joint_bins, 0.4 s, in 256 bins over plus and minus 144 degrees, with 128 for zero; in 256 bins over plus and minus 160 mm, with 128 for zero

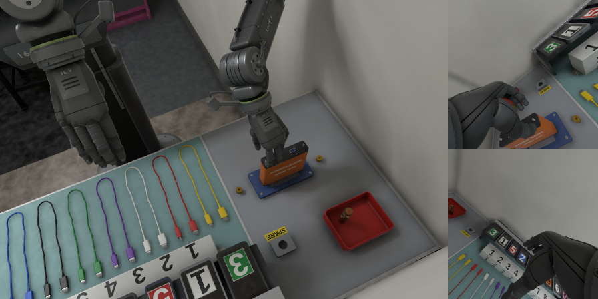R joints 137 5 -113 101 -84 67 -87, 469 74 379, 0 0 -100, 100 0 0, 81, tips 13 -10 103, 18 89 104, 3 90 105, -11 90 102, -24 88 86. L joints 53 76 -66 119 45 -63 60, 492 336 155, 0 1 -100, -99 -16 0, 32, tips 13 -17 105, 20 -62 105, 6 -61 106, -9 -34 56, -18 -33 50. Torso joints 782. Base. Camera 805 148 774, -50 16 -85, 39 92 -6

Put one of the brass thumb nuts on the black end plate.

128 128 128 128 128 128 128 255 128 128 128 128 128 128 128 128 128 128 128 128 128 128 128 122 119 125 125 116 123 140 76 128 125 128 128 130 127 128 130 128 128 128 128 128 128 128 128 128 128 128
